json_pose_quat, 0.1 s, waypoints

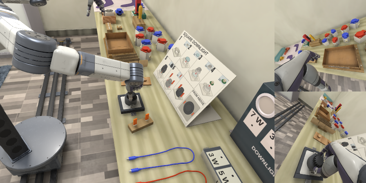R 388 -611 869, 0 -1 -100, 76 65 0, 28, tips 15 17 124, 15 77 125, 6 44 74, -10 40 66, -21 39 59. L 621 -67 1056, 0 0 -100, -100 0 0, 96, tips 15 12 123, 21 -106 124, 4 -106 125, -13 -107 122, -28 -104 102. Base. Camera -83 -1058 1468, 56 49 -67, 68 -73 4
{"right": {"position": [0.388, -0.611, 0.869], "rotation": [0.003, 0.417, 0.909, -0.002], "gripper": 0.028, "thumb": [0.015, 0.017, 0.124], "index": [0.015, 0.077, 0.125], "middle": [0.006, 0.044, 0.074], "ring": [-0.010, 0.040, 0.066], "little": [-0.021, 0.039, 0.059]}, "left": {"position": [0.621, -0.067, 1.056], "rotation": [0.000, -0.707, 0.707, 0.000], "gripper": 0.096, "thumb": [0.015, 0.012, 0.123], "index": [0.021, -0.106, 0.124], "middle": [0.004, -0.106, 0.125], "ring": [-0.013, -0.107, 0.122], "little": [-0.028, -0.104, 0.102]}, "base": [0.000, 0.000, 0.000]}

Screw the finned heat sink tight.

{"right": {"rotation": [0.002, 0.245, 0.970, 0.002], "gripper": 0.021, "thumb": [0.015, 0.022, 0.124], "index": [0.015, 0.072, 0.125], "ring": [-0.010, 0.040, 0.065], "little": [-0.021, 0.040, 0.059]}, "base": [0.000, 0.000, 0.001]}
